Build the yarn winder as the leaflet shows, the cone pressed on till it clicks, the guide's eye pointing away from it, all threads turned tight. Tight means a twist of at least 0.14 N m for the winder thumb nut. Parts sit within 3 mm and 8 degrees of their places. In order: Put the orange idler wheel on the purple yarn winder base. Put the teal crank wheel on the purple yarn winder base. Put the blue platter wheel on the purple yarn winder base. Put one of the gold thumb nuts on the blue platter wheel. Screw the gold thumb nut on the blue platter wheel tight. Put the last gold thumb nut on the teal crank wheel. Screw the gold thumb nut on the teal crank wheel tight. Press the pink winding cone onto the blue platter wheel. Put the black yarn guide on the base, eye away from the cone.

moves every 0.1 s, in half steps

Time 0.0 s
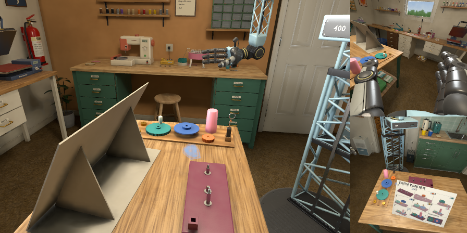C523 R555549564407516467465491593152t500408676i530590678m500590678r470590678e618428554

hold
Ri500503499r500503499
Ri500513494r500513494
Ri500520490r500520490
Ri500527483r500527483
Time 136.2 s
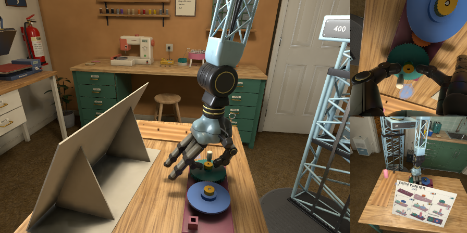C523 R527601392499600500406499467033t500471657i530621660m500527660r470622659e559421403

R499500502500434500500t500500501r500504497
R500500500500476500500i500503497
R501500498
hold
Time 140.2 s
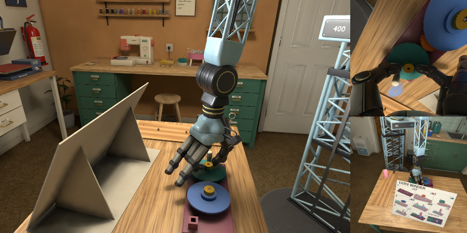C523 R527601392499600500415499448033t500471657i530623658m500527660r470622660e558421405

Ri500502498
hold
Rt500501501m500498500
Rt500505501m500494500
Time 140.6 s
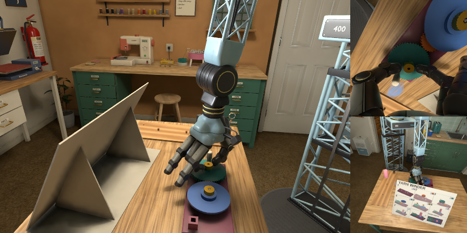C523 R528601393500600500414500448031t500471658i530624657m500526660r470624657e558421405

R501502498500502500500t500508500m500491500
Rt500510500m500495500
R500500500500502500500t500503500m500500499
R500500500500504500500t500498499i500499501m500497498
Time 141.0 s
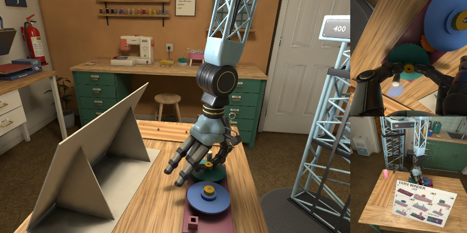C523 R528601392500600500414500450022t500477659i530624657m500523661r470624657e558422405

R500500500500510500500t500500497i500494505m500491496r500494505
R500500500500518500500t500503496i500493506m500488494r500493506
R502500501500532500500i500492506m500489495r500492506
R502500501500564500500t500506498i500492506m500489496r500492506
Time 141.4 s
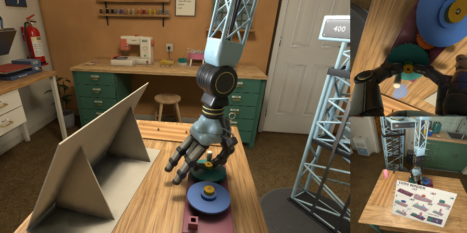C523 R527601392500600500406500466020t500476657i530616663m500520659r470617663e558422404

R502498501500596500500i500492506r500492506
R502498501500614500500i500492505r500492505
R502498501502616501500i500492505r500492505
R500500500502614501500i500492505m500489495r500492505
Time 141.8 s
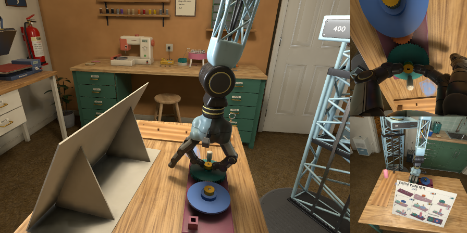C523 R527601392500600500411500545020t500476658i530607670m500520660r470607670e561422397

R500500500500614500500i500492505r500492505
R502498501499614502500i500492504r500492505
R501500498502606501500i500493503r500494503
R501500498502568501500
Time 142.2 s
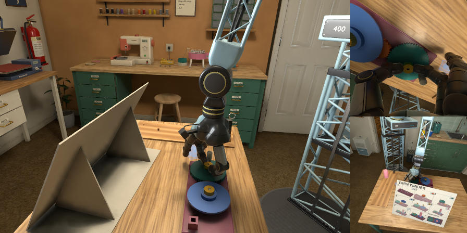C523 R528601392500600500468500595020t500477657i530597675m500520660r470598675e565423388

Ri500496502
Rr500498501
R501498498500498500500
Rt500504498m500492496
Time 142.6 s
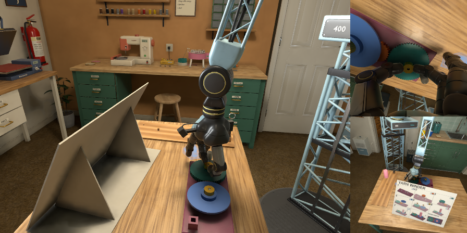C523 R528601392500600500473500596020t500477658i530594676m500520660r470596676e566423387

Rt500501499i500501500m500497499r500501500
R500500500500494500500t500499500i500501499m500499500r500501499
R500500500500480500500m500500499
R500500500500462500500t500499500m500500499
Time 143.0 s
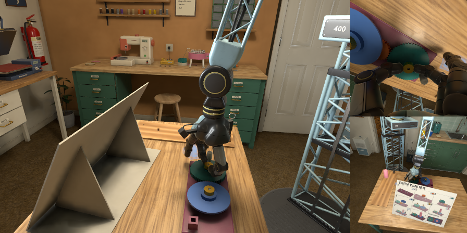C523 R528601392500600500464500593023t500475658i530595676m500522660r470596676e565423387

R500500500500430500500t500499500m500501500
R500500500500402500500t500496500m500502500
R498500499498388499500t500494501i500510495m500505500r500510495
R500500500498386499500t500496500i500519490m500505499r500516491
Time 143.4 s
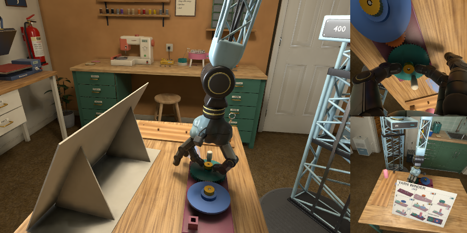C523 R527601392500600500412500547030t500471658i530600673m500525660r470602673e562422394

R499500502500386500500t500499500i500518490m500503500r500516490
R500500500500386500500i500515490r500516489
R500500500501386498500i500512491r500512491
R502500501501394498500i500509493r500509493
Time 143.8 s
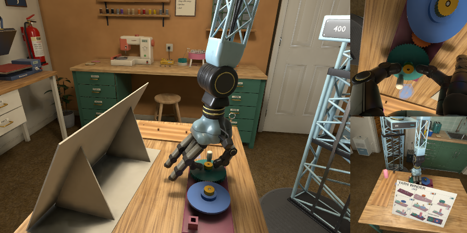C523 R527601392500600500406500466032t500471658i530621660m500527660r470620660e559422402

R501500503498434499500i500505495r500505496
R502500501498476499500i500502498
R500500500i500502498r500501499
Ri500503497
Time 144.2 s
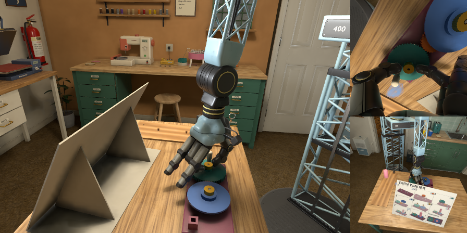C523 R527601392500600499415500448032t500471658i530622660m500527660r470624658e557422406

Rt500501500m500498500
R499498502t500505500i500503497m500494500
R499498502500502500500t500508500m500491500
Rt500509500m500495500
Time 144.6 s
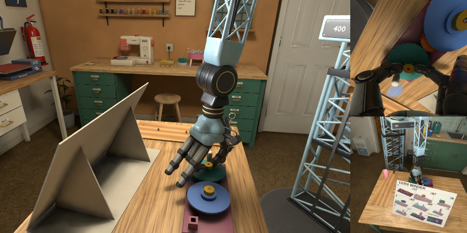C523 R527601392500600499414500449022t500476658i530621661m500522661r470622660e557422406

R500500500500502500500t500498500m500499499
R500500500500506500500t500499499i500503497m500495497r500502498
R498500499500510500500t500501497i500499501m500491495r500498501
R500500500500518500500t500505497i500495504m500489495r500494505
